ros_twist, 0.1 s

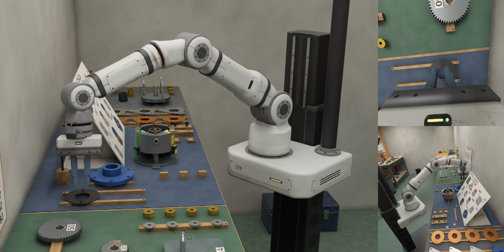R 770 -84 66, 8 11 -99, 76 -64 0, 18. Base. Camera 1477 1013 611, -68 -67 -29, -71 71 1

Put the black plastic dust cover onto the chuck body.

twist: {linear: {x: 0.008, y: 0.001, z: -0.027}, angular: {x: -0.03, y: -0.03, z: 0.00}}
gripper: {position: 0.018}
cmd_vel: {linear: {x: 0.000, y: 0.000}, angular: {z: 0.00}}
